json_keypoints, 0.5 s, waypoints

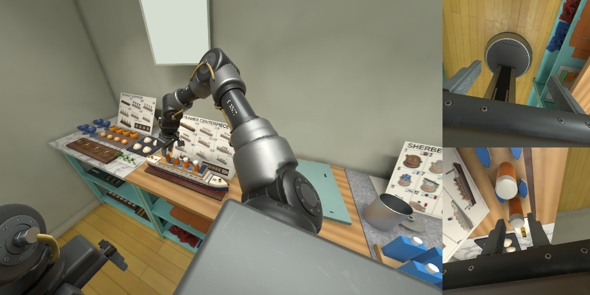R 623 -498 164, 34 2 -94, -6 100 0, 37. L 317 -20 268, 0 0 -100, 0 -100 0, 110. Base. Head -63 35. Camera 90 -79 630, 37 -73 -58, -89 -45 0
{"right": {"points": [581.5, -500.6, 276.3, 624.2, -526.5, 163.6, 620.9, -469.7, 163.6]}, "left": {"points": [316.8, -20.4, 388.5, 316.8, -85.3, 268.4, 316.6, 44.7, 268.5]}, "base": [0.0, 0.0, 0.000], "head": [-1.099, 0.619]}

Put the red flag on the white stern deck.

{"right": {"points": [514.6, -511.1, 320.8, 550.9, -529.0, 206.0, 548.2, -488.2, 206.0]}, "left": {"points": [316.4, -20.1, 388.5, 316.5, -85.1, 268.5, 316.4, 44.9, 268.5]}, "base": [0.0, 0.3, 0.000]}
